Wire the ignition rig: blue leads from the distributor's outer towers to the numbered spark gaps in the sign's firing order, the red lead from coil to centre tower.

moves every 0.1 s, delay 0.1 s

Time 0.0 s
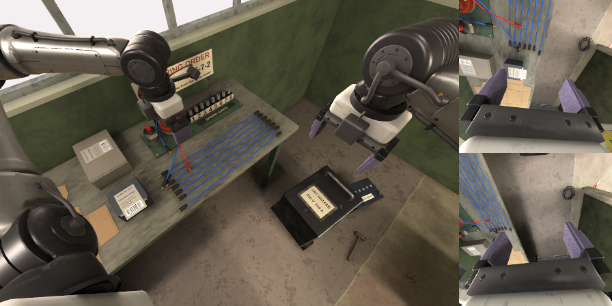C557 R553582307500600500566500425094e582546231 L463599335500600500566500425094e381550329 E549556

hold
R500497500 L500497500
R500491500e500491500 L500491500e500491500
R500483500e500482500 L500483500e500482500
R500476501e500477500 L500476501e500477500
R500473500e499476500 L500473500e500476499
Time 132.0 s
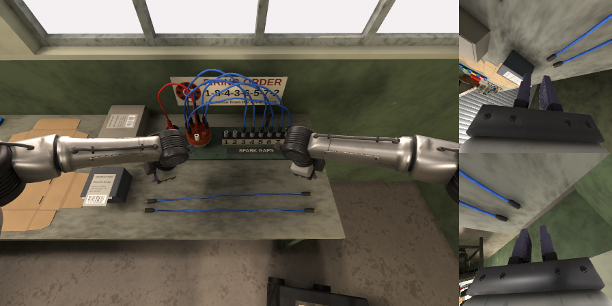C558 R569649321557582497539476589019e606575286 L438648317443582497539525411019e398575286 E500558

R504505470486486481500 L485509474486514519500
R504511470486487482500 L485514473486514518500
R504518470486487483500e479511510 L486520474486513518500e515511506
R503525472487488485500 L488527477488512516500e517517506
R503529477489490487500 L490530480490510513500e515522504
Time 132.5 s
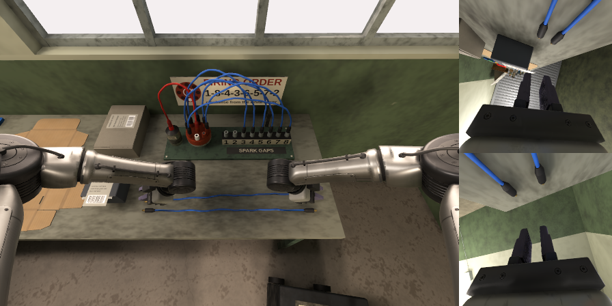C558 R571657305581558497510492599019e596580291 L431657304419558497509509401019e405581289 E500558

R503527482492493490500 L492527484492508510500e514520503
R502520487495495493500 L494520488494505507500
R501510494 L498510495497503503500
R500503498499500499500 L500503499
L501500500500500500500
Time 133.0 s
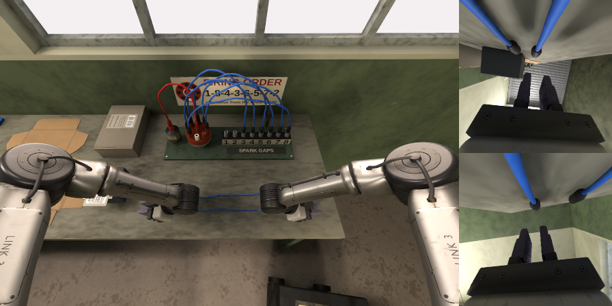C558 R572666299588548499502500600019e590587292 L428666298413549500500500400019e409588290 E500558

R500500500500500500500
R500500500
hold
hold
R500506503 L499506502
R501512504 L499512504
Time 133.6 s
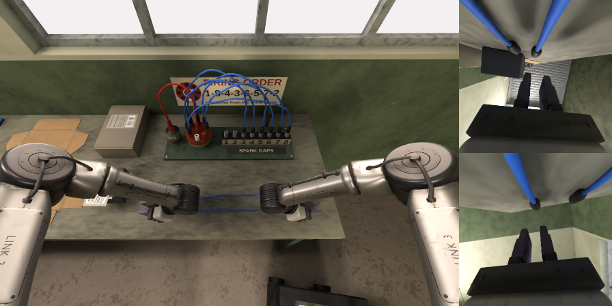C558 R572666299588548499502500600019e590588292 L428666298413549500500500400019e409588290 E500558

R501514504 L499514504500499500500
R500513503 L499513503
R500511502 L500512502
R500510501 L500510501
R500510500 L500509500
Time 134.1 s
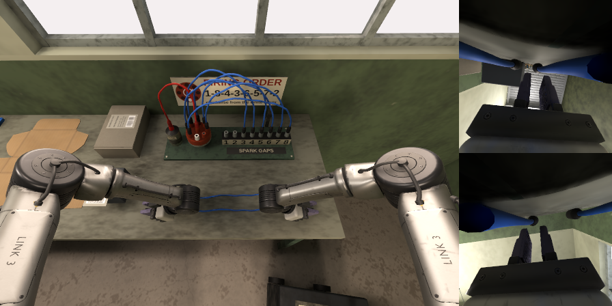C558 R572673301588548499502500600019e588593292 L428673300413548499501500400019e412593290 E500558

R500509500 L500509500
R500505500
hold
L500500500
R500500500500499500481 L500500500500500500481
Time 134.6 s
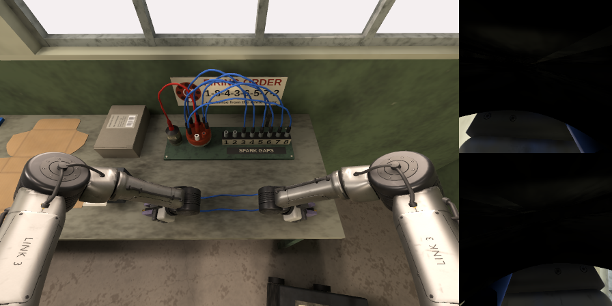C558 R572675301588548499502500600019e587594292 L428676300413549499501500400019e412595290 E500558

hold
R500500500500500500500
hold
hold
hold
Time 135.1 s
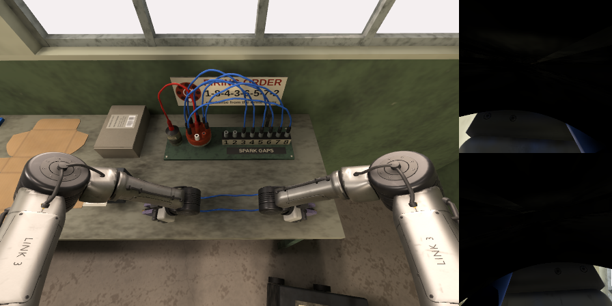C558 R572675301588548499501500600014e587594292 L428676300413549499501500400014e412595290 E500558

hold
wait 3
R499491500501500501500 L500491500501500499500
R499483502503500502500 L500482501503500498500
R498482506508500506500 L500479504507499494500
R497484509513501511500 L501481506510498489500
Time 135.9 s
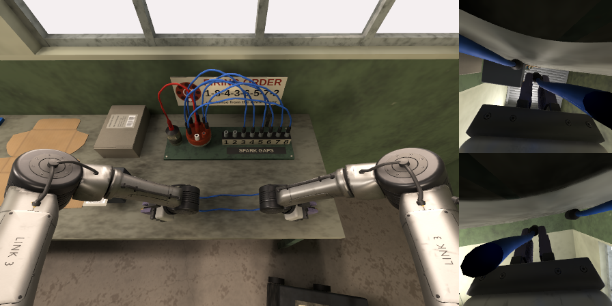C558 R571670302585552502501494600014e591590291 L428670301415552501502505400014e408590289 E500558

R496486511518501515500 L501481507514498485500
R494486514521501516500 L502480509517497483500
R492486517521501517500e521483493 L503480511518497482500e473478489
R490485520521502519500e520484492 L504480513517496482500
R489485524520503519500 L506480516517495481500
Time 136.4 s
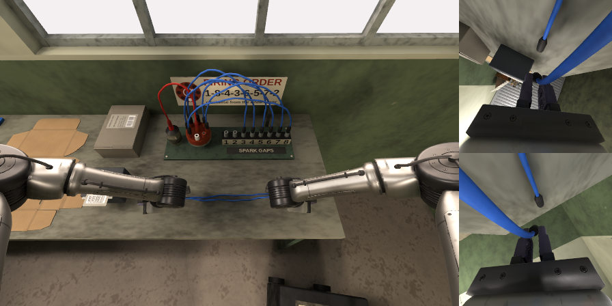C558 R568662310566571523511460591014e602581288 L429659306434573516513533406014e394579284 E500558

R487485525519503520500 L507481518516494481500
R484486527519504520500 L508481519516493480500
R482486530518505521500 L510482521516492479500
R480487532516507522500 L511483524514491479500
R478487534514508523500 L513484526512490478500
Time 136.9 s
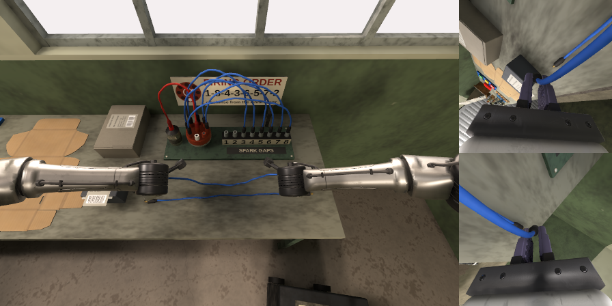C558 R559654326539581544539442572014e609579284 L434649317461586533541548423014e383575276 E500558

R474488535511509524500e499504500 L516485528511489478500
R470490535509510525500e493503504 L520487530510487477500
R463493533506511524500e487509507 L526489533508486477500
R458495531504513524500e481512510 L531492535506485477500
R450497528501514524500 L537495536505484477500
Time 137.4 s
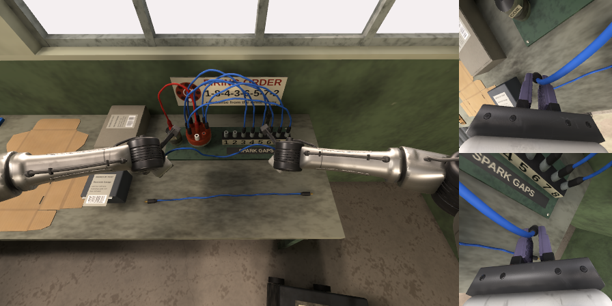C558 R541650344512585551575458552014e604583286 L446642334489590541576535445014e383578276 E500558

R445498526499514524500 L543497538504484478500e526511518
R443500529498514522500 L545499539503484479500e532513520
R446501533498514520500 L544501539503485481500e534515519
R455503533498511515500 L535503533502488485500e530513515
R468505531498507510500 L525504526501492490500
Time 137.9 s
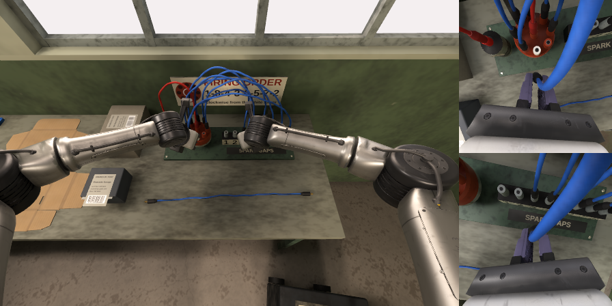C558 R513650360492588547595492531014e583591293 L468642354509588546596505471014e399585286 E500558

R480507527499504506500 L516507522501496495500
R488510524 L512510522501498498500
R492510521 L508510521
R494509518500500500500 L505509518
R497506510 L502505510500500500500
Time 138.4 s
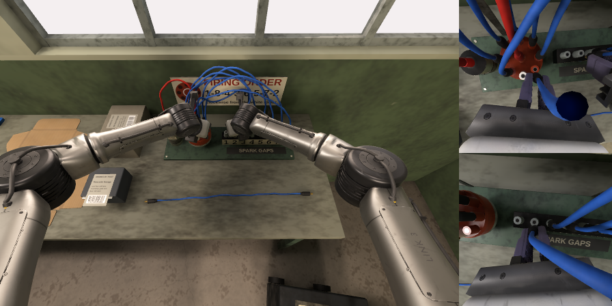C558 R506654373488588547596498527014e568596295 L474647365511587547597501476014e409589290 E500558

R499502503 L501502503
hold
hold
L500499501
hold
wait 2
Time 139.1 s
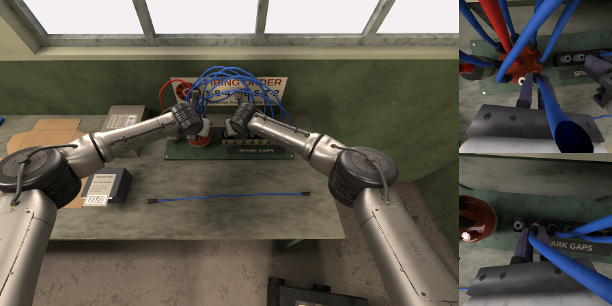C558 R506655373488588547596498527014e567596295 L474647366511587547597501476014e410590290 E500558

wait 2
R500501501 L500502500
R500503501 L500504501
R499505501 L500506501
R500506500 L500507500
R500509499 L500509499
R501512499 L500512499
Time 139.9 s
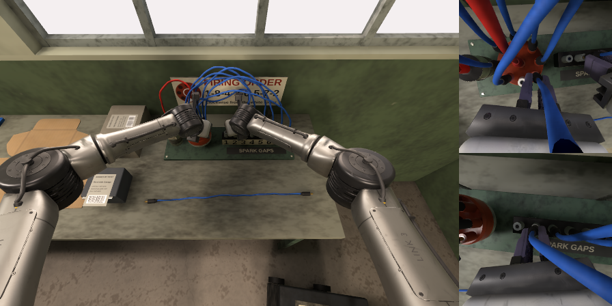C558 R505657373488588547596498527014e566598295 L474650366512587548597501476014e410591290 E500558

R501513497 L500513497
R501514496 L500514496
R502513496 L499513495
R502512495 L499512495
hold
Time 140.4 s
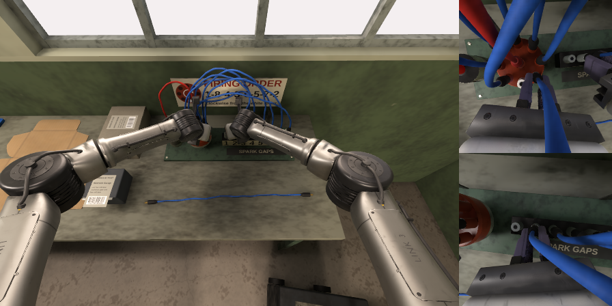C558 R505660373488587548596499527014e567599294 L474653366512586549597500476014e410593289 E500558

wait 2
R501511495 L499511495
R501506497 L500505497
R501500499 L500500499
R500499500 L501499500e504494503
Re496496502
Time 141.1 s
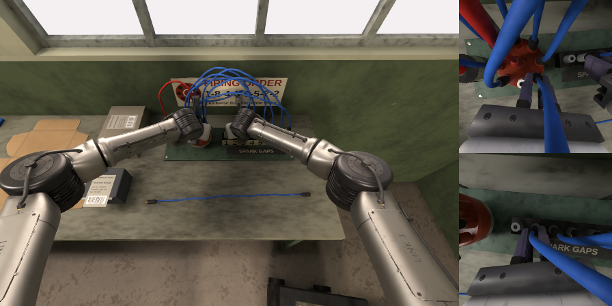C558 R505659373488587547596498527014e566599294 L474652366512587548597500475014e411592290 E500558

hold
hold
R500499500500500500510 L500499499499500500510
R500499500500500500505 L500499499500500500505
L500499499500500500500
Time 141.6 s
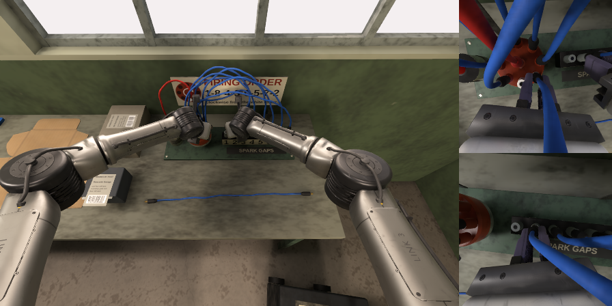C558 R505659373488588547596498527014e566598295 L474652366511587547597501476015e411591290 E500558

L500499500
hold
R501500500
R501499499 L500499500
R502492496 L499493496
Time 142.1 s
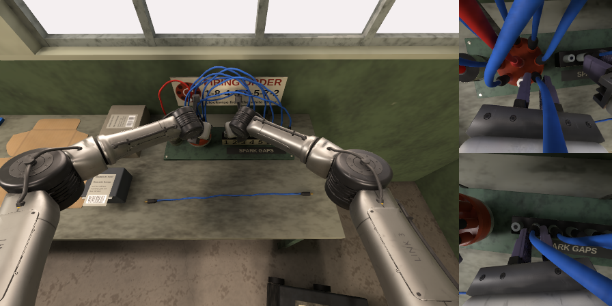C558 R506659373488588547596498527019e566598295 L474652366511587547597501476019e411591290 E500558

R503485490499499499500 L497485490499501501500
R506480478497497496500 L494480478497503503500
R510480467494495493500 L490480467494505507500
R519485462490491488500e525480500 L484487462490509512500
R526491463487487484500e521479500 L480494463486512516500
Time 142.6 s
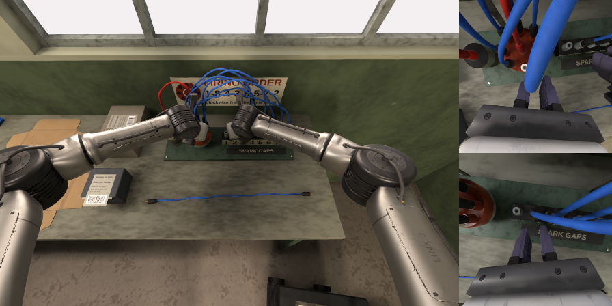C558 R509650362493591541594493533019e578590295 L471643355508591542595506470019e402584288 E500558

R531496468485486481500 L478500468484513518500
R533501472484486481500 L478505472484513519500
R534503475484486481500 L478507474484514519500e504489503
R534502476485485481500 L477508476484514518500e506490504
R534501477485485480500 L477506477484513518500
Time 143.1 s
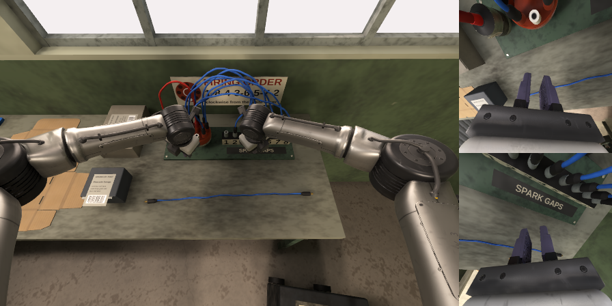C558 R526649347518597517576475560019e584583295 L459644339483597516579523444019e401577288 E500558

R534501477485485480500 L477506476484513519500
R534502477484486481500 L477506476484514519500
R534501476484486481500 L477506477484514519500
R534500477485486480500e503491500 L477505477484514519500
R534501478485485480500e504491499 L478505478484513518500
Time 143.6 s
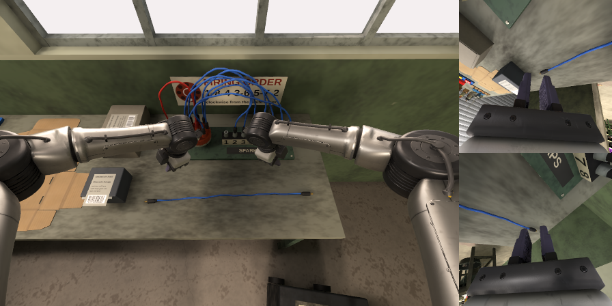C558 R544649334548587501547473584019e588579294 L447647326453588497553525419019e404576289 E500558

R534503478485486481500e504496499 L478507478485513518500
R533506478485486481500e503499499 L478510478485513518500
R532512477485486481500 L478515477485513518500
R530517478486487482500 L479520478485513517500
R526525480488489485500 L482527480487511515500
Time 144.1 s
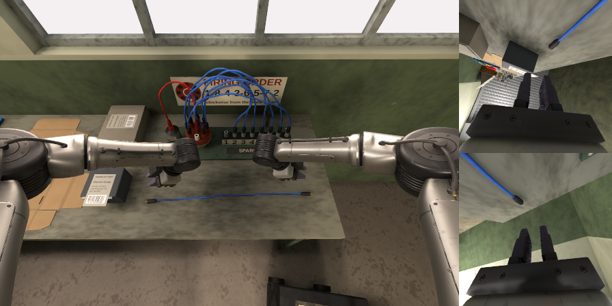C558 R562653322576565497515487598019e589580293 L435653314425565490524513404019e407579291 E500558

R521529483491490488500 L486530482490509512500
R516526486493492490500 L489526486493507509500
R511519490495495493500 L492519491495505507500
R505510496497498497500 L496510496
L499503499499500501500
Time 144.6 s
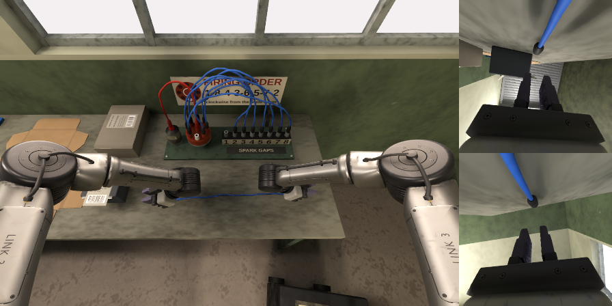C558 R572665315587549501499500600019e588588293 L429665307413549492509501400019e412588291 E500558

R500500500500500500500
hold
hold
hold
hold
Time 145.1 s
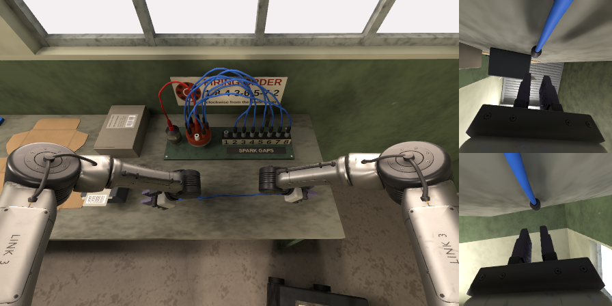C558 R572666315587548501499500600019e588588293 L428666307413548492510500400019e412588291 E500558

R500506503 L500505502
R500512504 L500511504e506504501
R500514503 L500514504
R500512503 L500513503
R500511502 L500511501
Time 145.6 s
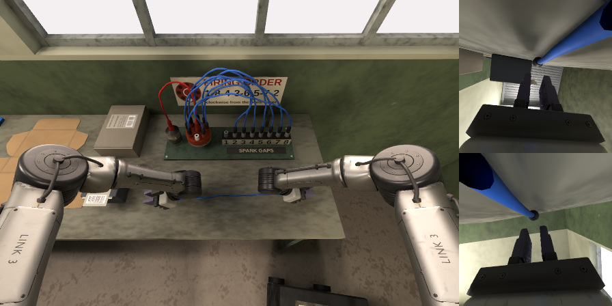C558 R572671316587548501499500600019e585592293 L428671308413548491510500400019e414591291 E500558

R500510501 L500510500
R500510500e494504501 L500509500
R500509500e496504500 L500509500
Re498502500
R500502500 L500502500
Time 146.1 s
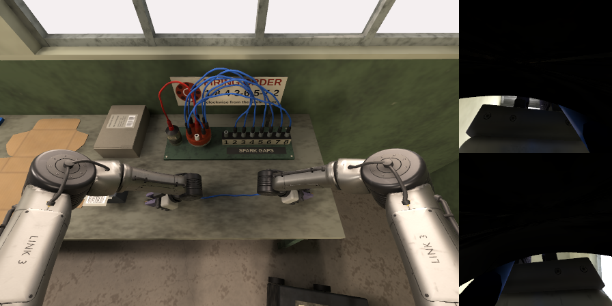C558 R572675316587549501499500600019e583594293 L428675308413548491510500400019e416594291 E500558

hold
R500500500500500500481 L500500501500500500481
hold
hold
hold
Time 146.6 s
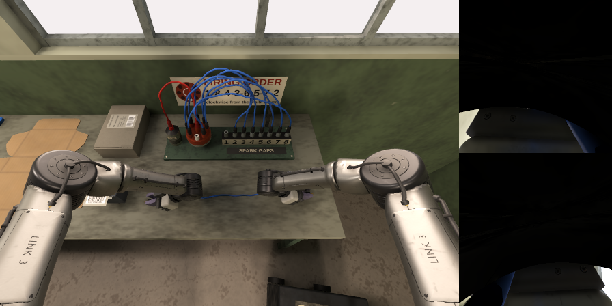C558 R572675317587549501499500600015e583594293 L428675308413548492510500400015e416594291 E500558

hold
hold
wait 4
R500491500501500500500 L500490500501500499500
R499482501503500502500 L500481500502500498500
R497481505508500507500 L500479503506499494500
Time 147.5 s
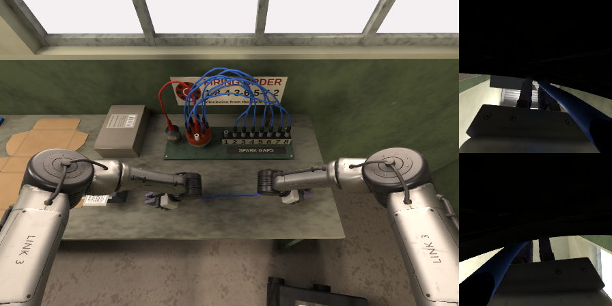C558 R572672317587550502499498600014e585591293 L428671308414550493509501400014e413591291 E500558

R496485508514500511500 L500481504511498490500
R494486509518500515500 L500481505514498486500
R492486511521500517500 L500480506516498484500
R490485514522501518500 L501480508517498483500e471478489
R488485517521502519500 L502480509517497483500e471480487
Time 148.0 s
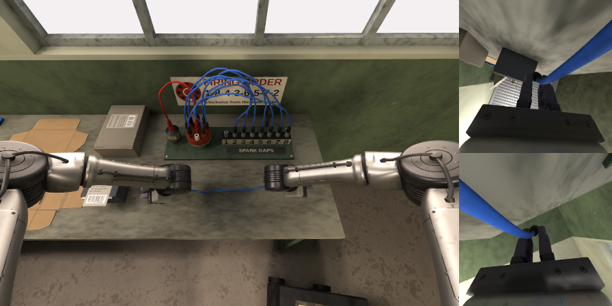C558 R568664322570568522504465594014e597583290 L429661311429570506516524404014e399580287 E500558

R485485519520503520500 L503481511516496482500e471484485
R483486520519503521500 L504481513516495482500e472486484
R481486521519504521500 L505481515516495481500
R479486521518505522500 L506482516515494480500
R476487520515506523500 L508483517514492480500
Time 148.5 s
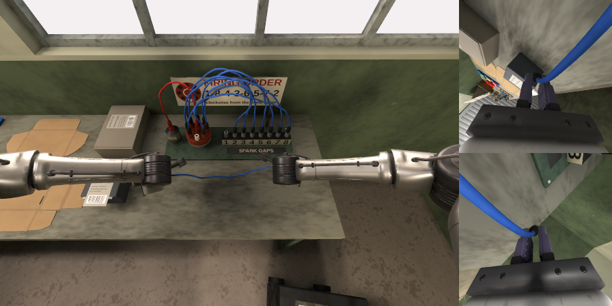C558 R558656333544578544530441575014e605581286 L431651319455586524537542417014e385574278 E500558

R473487519513508524500e505502497 L509483519513491479500
R469488518511509525500e499504500 L512485522511491478500
R464490517508510525500e495508502 L514486524509490478500
R458492518505512525500e486513506 L520489526508488478500
R452494519503513525500e479514509 L526492529507487477500
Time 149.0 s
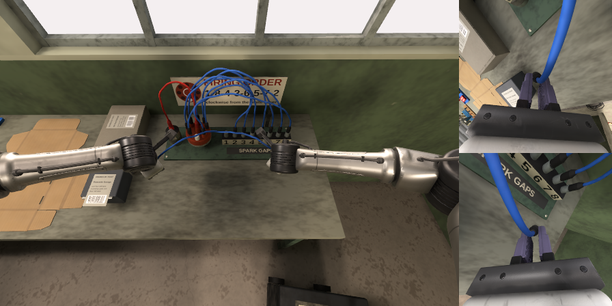C558 R540650343515584553568452556014e603584287 L438643331485592536568536436014e379575273 E500558

R445496521501514524500e470516512 L533495532505486478500
R440499523498515523500e461517514 L538498533504485478500
R439500527497515522500e454517514 L540500534504485480500
R442500531497513520500e450514513 L538501532503487482500
R454502533497510515500 L530502528502490486500
